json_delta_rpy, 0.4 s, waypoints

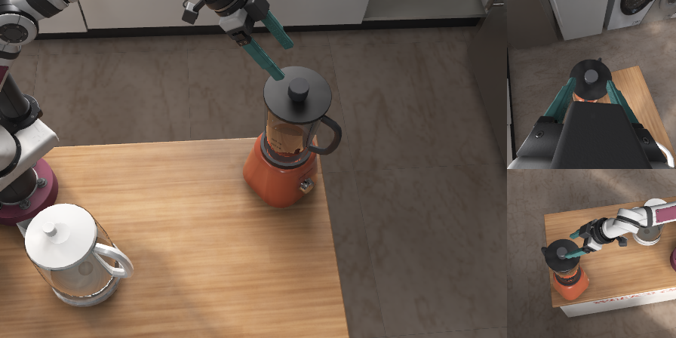R 391 421 432, 57 28 -77, 43 -90 -1, 60. Camera 709 -92 1162, -26 38 -89, 76 64 5

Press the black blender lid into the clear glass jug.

{"arm": {"position": {"x": -4.3, "y": -2.7, "z": 8.0}, "rotation": {"roll": 0.0, "pitch": 0.1, "yaw": -0.1}, "grip": 0.76}}
